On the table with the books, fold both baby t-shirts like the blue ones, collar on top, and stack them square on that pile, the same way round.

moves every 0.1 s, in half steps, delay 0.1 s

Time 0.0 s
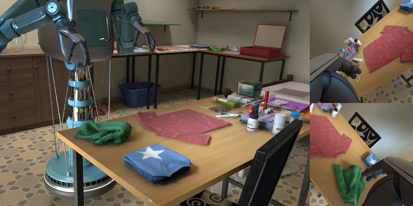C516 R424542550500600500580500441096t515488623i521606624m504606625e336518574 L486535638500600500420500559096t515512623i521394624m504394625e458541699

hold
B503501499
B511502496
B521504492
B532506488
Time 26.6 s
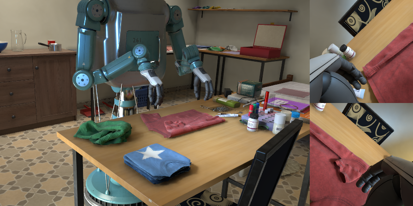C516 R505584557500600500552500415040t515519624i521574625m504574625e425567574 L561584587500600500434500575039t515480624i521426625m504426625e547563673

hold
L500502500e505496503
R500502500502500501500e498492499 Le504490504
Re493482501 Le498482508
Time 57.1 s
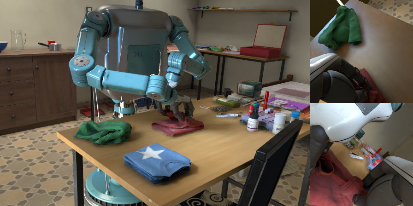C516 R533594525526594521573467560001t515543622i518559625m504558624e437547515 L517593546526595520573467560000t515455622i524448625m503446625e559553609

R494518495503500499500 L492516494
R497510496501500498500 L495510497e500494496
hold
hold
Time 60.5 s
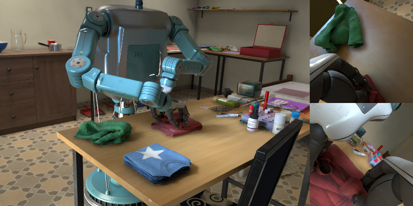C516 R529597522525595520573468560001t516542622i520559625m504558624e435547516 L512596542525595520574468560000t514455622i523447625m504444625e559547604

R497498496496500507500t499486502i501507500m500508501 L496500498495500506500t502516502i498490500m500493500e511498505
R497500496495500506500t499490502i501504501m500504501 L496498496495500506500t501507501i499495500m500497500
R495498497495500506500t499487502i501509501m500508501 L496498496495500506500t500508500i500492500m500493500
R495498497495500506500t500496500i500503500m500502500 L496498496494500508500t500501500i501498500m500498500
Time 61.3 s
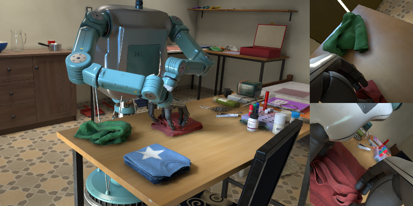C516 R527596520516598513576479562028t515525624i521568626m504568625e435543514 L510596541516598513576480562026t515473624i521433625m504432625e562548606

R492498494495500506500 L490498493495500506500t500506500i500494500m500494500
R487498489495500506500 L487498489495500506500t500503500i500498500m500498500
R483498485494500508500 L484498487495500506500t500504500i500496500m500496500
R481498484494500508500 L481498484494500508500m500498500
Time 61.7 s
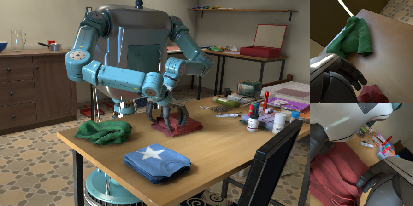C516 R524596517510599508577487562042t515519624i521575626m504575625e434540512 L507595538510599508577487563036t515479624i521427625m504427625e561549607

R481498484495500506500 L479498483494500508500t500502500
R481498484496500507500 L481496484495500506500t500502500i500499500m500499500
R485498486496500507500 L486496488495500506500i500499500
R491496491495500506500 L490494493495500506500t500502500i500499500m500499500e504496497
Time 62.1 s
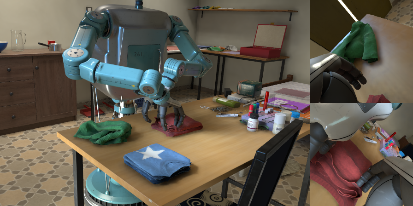C516 R520595514506600505577492563042t515519624i521575626m504575625e433539511 L503595535506600505577492563040t515481624i521425625m504425625e559550606

R498488495496500504500 L495488497497498505500e510492498
R501478498496500503500t500499500m500501500 L496480503498494504500i500499500m500499500
R503468499498500504500 L497470505496492503500
R505460498497500505500i500501500m500501500 L498462508496490504500t500501500i500499500m500499500
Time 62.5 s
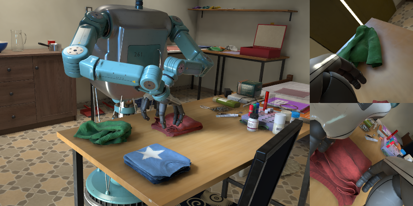C516 R519591513502600502578497563043t515518624i521575626m504576625e433536510 L502591535502600502575497566043t515482624i521424625m504424625e561549606

R508456497 L499458506496490503500
R508458497496500503500t500499500m500501500 L498460508498490504500
R505466498 L499468506499490502500
R505476498 L500478504499492502500
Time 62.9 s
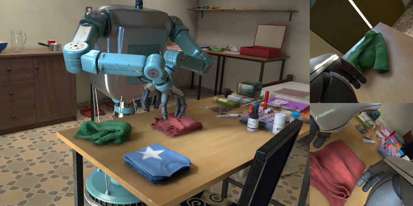C516 R521583512500600500578500563044t515517624i521576626m504577625e435532509 L501583536500600500570500571044t515483624i521424625m504423625e563548607

hold
R500496500 L498496499
hold
hold
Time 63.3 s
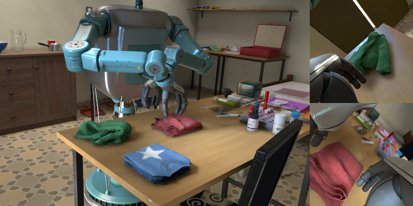C516 R521581512500600500578500563045t515517624i521576626m504577625e435532508 L501581537499600500569501572044t515483624i521424625m504423625e564548607

hold
R502502501 L502500501500498500500
R504502502500498500500 L505500503500496500500t500501500i500499500m500499500
R506500505 L508500506500490500500
R512500508499498502500 L510500507500486500500
R514500512499498502500 L513502511499482502500
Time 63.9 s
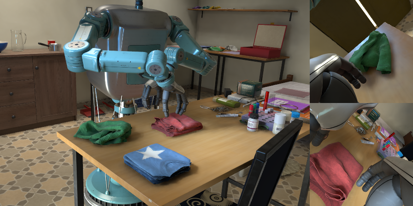C516 R522581513500600500577500564045t515517624i521576626m504577625e437532509 L502581537499600500565501576045t515483624i521423625m504423625e565548609

R516500513499498502500e516494499 L516502513499478502500t500501500i500499500m500499500
R518500513499496502500 L520502514499474502500
R520502514 L521500515498472499500
R521502515499496502500 L521502515498468499500
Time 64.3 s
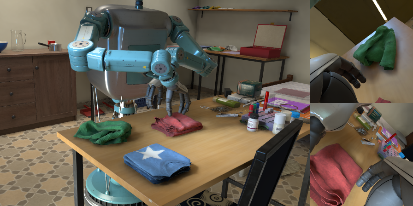C516 R525582516499600499576501565045t515517624i521576626m504577625e441531509 L506581540499600499552502586047t515484624i521422625m504422625e567551613

R522500518497496501500 L522502518497466501500t500501500i500499500m500499500
R524500519497496501500 L524502519497464501500
R525502521499496502500 L524500519497464501500t500502500i500499500m500499500
R526502520499496502500 L524502519499464502500
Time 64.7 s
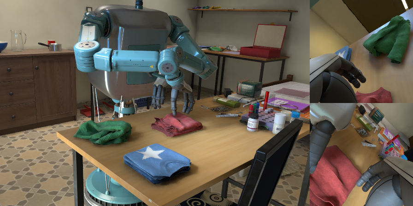C516 R530582519498600498574503567045t515517624i521576626m504577625e446532509 L511582544499600496529504596048t515485624i522422625m504421625e568555619

R524502519497496501500 L524502519498462499500i500499500m500499500
R523502521497496501500 L522502518498462499500e497514514
R522502518499496502500 L519502516498466499500e498508508
R515500510 L513502509500478500500e513488497
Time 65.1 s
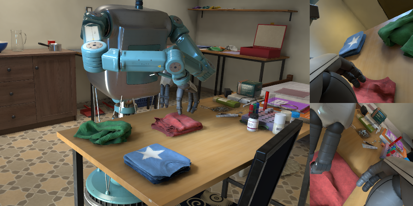C516 R535582524497600497572505570045t515517624i521576626m504577625e452532511 L516582547499600495502505600050t515486624i522421625m504420625e567559622

Le527468487
L500500500e532454480
Le531450482
R504502504499498502500 L504500504498492499500i500499500e520466487
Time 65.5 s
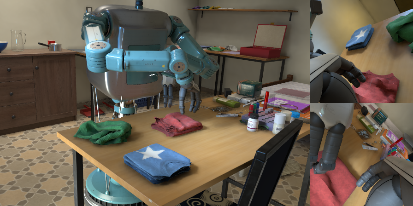C516 R537582524496600497571505570045t515517624i521576626m504577625e453532511 L517582548500600495495505600050t515486624i522421625m504420625e573550619

R513502513497496501500 L513500511498478499500e504494497
R519502516497496501500 L516502513498470499500e493512501
R519502516 L514502512497468501500e492506498
R517504515499498502500 L513504511498470499500e492502494
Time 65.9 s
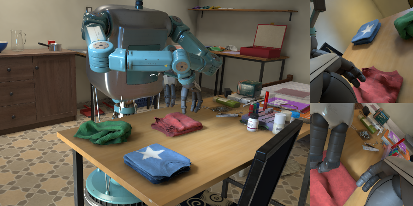C516 R539583527495600495570507571045t515517624i521576626m504577625e457532512 L519582550501600493479507598051t515486624i522420625m504420625e573550619

R517502515499496502500 L511504510498470499500e487506494
R515504514 L508506511498470499500
R515506514497498501500 L508508511498470499500
R515510514497496501500 L511510510498468499500
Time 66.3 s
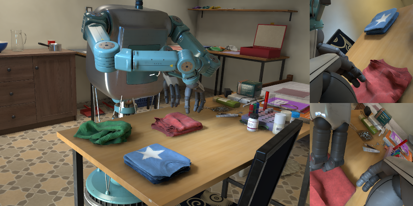C516 R543583530494600495568508573045t515517624i521576626m504577625e461532514 L522583552503600492458509590051t515486624i522420625m504420625e570552618

R517512515 L511510510497466496500
R514514516499498502500 L509512509497466496500
R513514518497496501500 L507514508499466497500
R513514515497496501500 L506516510498466499500e484500483
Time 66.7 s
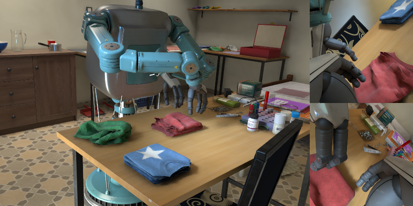C516 R546586533494600493566510574045t515517624i521576626m504577625e465533516 L524586554507599492438511578051t515486624i522420625m504420625e564557617

R515514514499498502500 L501514507498470499500e509446451
R513514513499498502500 L505514507499470497500e522400428
R513514513497498501500 L512514508499468497500e511402434
R511516514497496501500 L512514508499468497500e495428448
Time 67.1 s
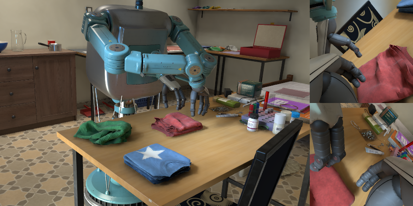C516 R549589536493599492565511575045t515517624i521576626m504577625e469534518 L525589556510599492422513561051t515486624i522420625m504420625e566542605

R511514514 L508514506499470497500e484450461
R510514512499498502500 L506512505499472497500e482462469
R509512509 L504510504498476499500e483472476
R509510509497498501500 L504510504500480500500e486482484
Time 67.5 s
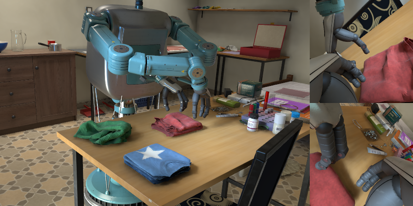C516 R551592539492599490563513577045t515517624i521576626m504577625e472535521 L527592557514599493411515543051t515486624i522420625m504420625e563533598

R508508506 L503510504500484500500e487488487
R506506505 L503506504501488498500e489492490
R503506504 L501504503501492498500
L500502500500496500500
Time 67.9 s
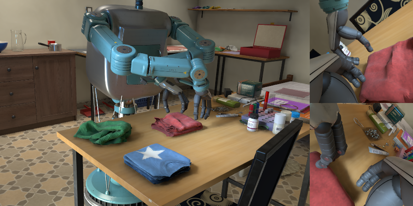C516 R552594540492599489562514577045t515517624i521576626m504577625e474535522 L528593558515599495407516533051t515486624i522420625m504420625e561531596

L499502502
R500500500
hold
hold
R500504500 L500504500
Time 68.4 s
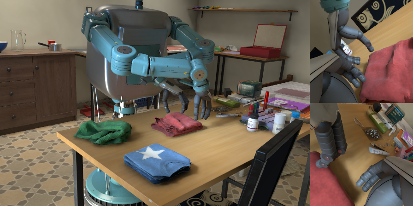C516 R552594540492599489562514577045t515517624i521576626m504577625e474536522 L528594558515599495407516532051t515486624i522420625m504420625e561532596

R500508500 L500508500
R499514502 L500514500
R499518502 L500518500
R499522502 L500522500e496524509
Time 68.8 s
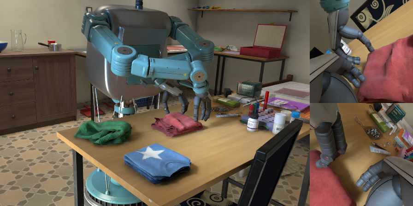C516 R552597540492599489563514577045t515517624i521576626m504577625e474537522 L528596559515599495407516532051t515486624i522420625m504420625e560533597

R499524502 L500524500e496530512
R499524502 L500522500e496526512
R500520500 L500520500e496522509
R500514500 L500516500e497520510
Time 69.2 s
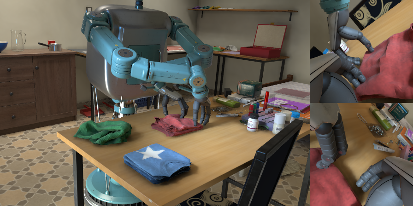C516 R552601541492599489562514577045t515517624i521576626m504577625e474539524 L528601558515599495407516532051t515486624i522420625m504420625e559539599

R500512500 L500510500e498518508
L500506500
R498504499t501500500 Lt501501500
R498504499t501500500 Li499500500
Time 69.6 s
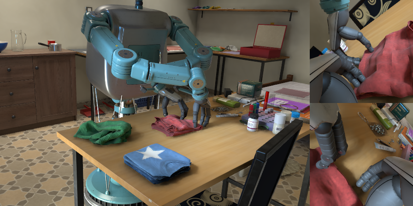C516 R552602541492599489562514577045t515517624i521576625m504577625e474539524 L528602558515599495407516532051t514486624i522420625m504420625e559541600

Ri500501500
hold
Rt500502500i500499500m500499500 Lt501498500i500501500
Rt500507499i500496499m500498499 L503504499t501494500i500504500m500502500
R497504496t501513498i499492499m500496499 Lt501487498i500509499m500505499
R497504496t501520496i499487498m500493498 L505504498t502477496i500515498m500508498e500508504
Rt501519496i499488498m500493499 Lt502479496i500514498m500509499
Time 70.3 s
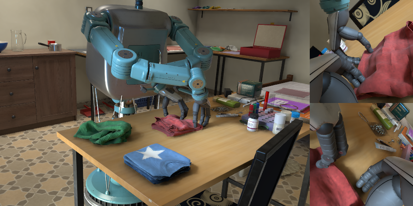C516 R552603540492599489562514577033t516524623i521570624m504574625e474540524 L528602558515599495407516532039t515477623i521425625m504422625e560541600

R498502499t501517496i500489498m500492499 L503502499500498500500t501484496i500513498m500508499
Rt500505499i500496499m500495500 L503504499t499512503i500497501m500499501
R499502497t500500501i500499500 Lt498512504i500496502m500498502
R499502497m500498501 L502502501t499506503i500499501m500499501
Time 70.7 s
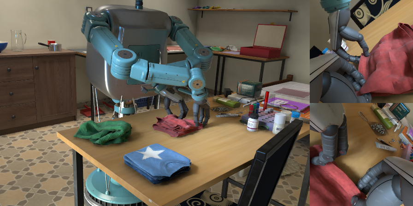C516 R552603540492599489562514577010t516538621i521561623m504566624e474540524 L529602558515599495406516531022t516468622i521433624m504429624e560542601

R497504496t499497502i500500501 L504502500t500494499i500504499m500502500
Rt500500501i500498500m500498500 L505504498t501487497i500508498m500505499
R497504496t500499501i500497500m500498500 Lt500504501i500499501m500503501e503508508
R498504495t500502500i500495500m500497500 L503504499t500506502i500500501m500502501
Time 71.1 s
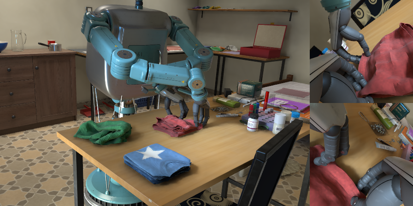C516 R552603540492599489562514577010t516538622i520562624m504564624e473540524 L529602558515599495406516531015t516464622i521436624m504431624e560542601

R498504495 L503504499m500503501
R497504496t500508498i500492498m500496499 Lt500500501i500502501m500504501
R496506496i500492498m500496499 L503504499m500504501
R496506494t501511496i500490496m500495498 L503506499t500496500i500503501m500505500
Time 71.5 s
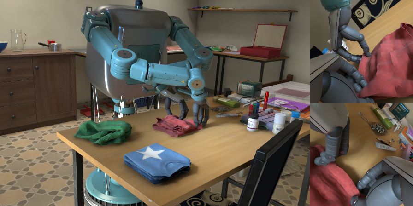C516 R551602540492599489562513577006t516540622i521559624m504561624e473539524 L530602558516599495406516531020t515471625i521437625m504434625e560542602

L503506499t500495498i500502499m500502499e504510506
R496506494t501517493i499486495m501493498 L504506500t501484495i500509497m500506498e503512508
Rt501518492i499485494 Lt502475491i500515495m500509497
R496506494t502521491i499483493m501492497 L503506499t503473489i499517494m500510497
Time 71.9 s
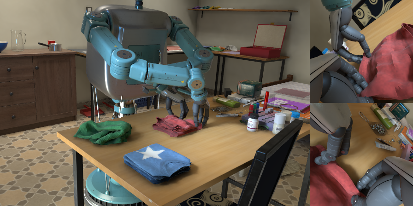C516 R551602539492599489562513577004t517540622i521559624m504559624e473540523 L531602557516599495406517531007t516462622i521441624m504438624e561544603

Rt502522490i499482493m500492497 Li499516493
R496508494 L503506499t503478490i499517493m501508497
Rt502522490m500492497
Rt502523489i501480492m500491496 Lt503478489m501508497e501508507
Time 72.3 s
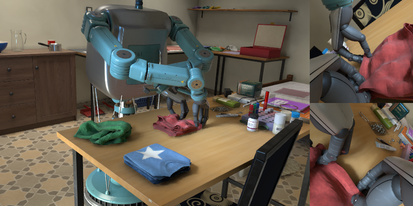C516 R551603539492599489562513577003t516541622i519559625m504558624e473540523 L531602557516599495406517531002t516458622i522442624m504441624e561544603

R496508494 Lt502477489i497518492
L500508500t502477489m500508497
hold
hold
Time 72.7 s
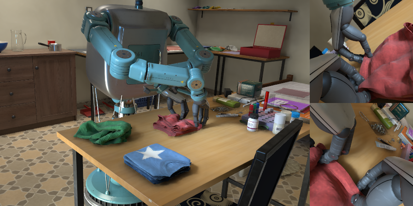C516 R551603539492599489562513577003t517541622i521559625m504558624e473539523 L531602557516599494406516531001t514458622i519442624m504442624e561544604

Li501519492m500508497
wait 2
R496504496 L498504499
R495502493 L498502499502502501500
R494496490499502502500 L497496496
R492490489i499480491 L496490496501504503500e504488493
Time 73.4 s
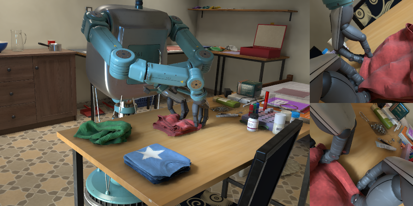C516 R550602538492599489563514577003t517541622i521559625m504558624e472539523 L531602557516599495407516532001t515458622i520442625m504442624e561544603

R490484488500504500500m501491496e487488485 L495484493499504502500e504482488
R490478488501506498500t502524489e486486484 L493480492500506500500e503480490
R491474487501506498500e485486486 L494474490502506501500e503480490
R491472487503506499500e485488486 L494472490501506503500t504477489e503480490
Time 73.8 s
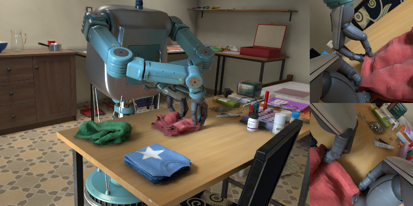C516 R548599536491599489565514575002t516541622i518559625m504557624e470537520 L530599556515599494408516535001t515458622i520442625m504442624e562541602

R490472484502506501500i502479491 L494472490499506502500e504480491
R490470484500506500500 L494470490500506500500e504480491
R490470484501508498500m500491496 L495470488502508501500m500508497e504480493
R490470484501508498500 L496470489501508503500e505480494
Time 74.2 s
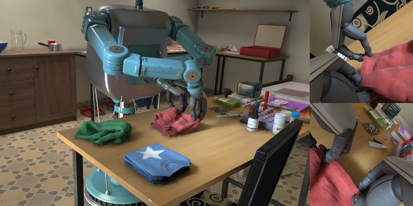C516 R546593533491599491568513572002t516541622i519558625m504558624e466535517 L529593554514599494409515539001t515458622i520442625m504442624e562537600

R490472484501508498500 L497472492501508503500i500520492
R491472487503508499500 L497472492501508503500t504476489
R492472485503508499500 L498472490502508501500m501508496
R492472485501508498500 L500472491502508501500t504475488i500520491m501509496e504490500
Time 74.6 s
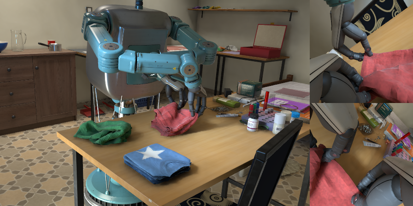C516 R544586530492599493573511568002t516541622i519558625m504557624e462532514 L528586551511599494412513545001t515458622i520442625m503443624e564532599

R493472483501510498500 L501472489502508501500
R495470484503510499500 L502470487502510501500
R495468479503510499500 L502468487500510500500e510466494
R495468479502510496500 L504466487501512498500e512450490
